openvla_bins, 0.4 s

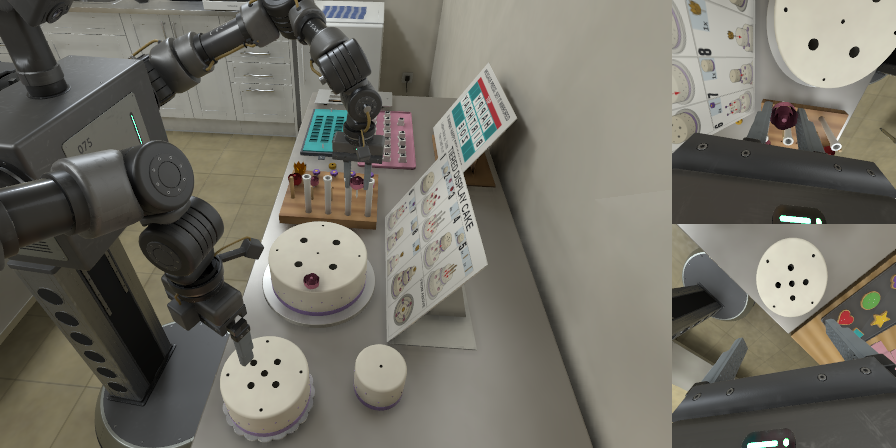R -180 170 616, 0 75 66, 82 38 -43, 110. L 50 -98 962, 0 75 66, -98 -12 13, 33. Base. Camera 1579, 0 -75 -66

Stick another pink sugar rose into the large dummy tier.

128 128 128 128 128 128 255 129 190 92 128 128 128 70 128 128 128
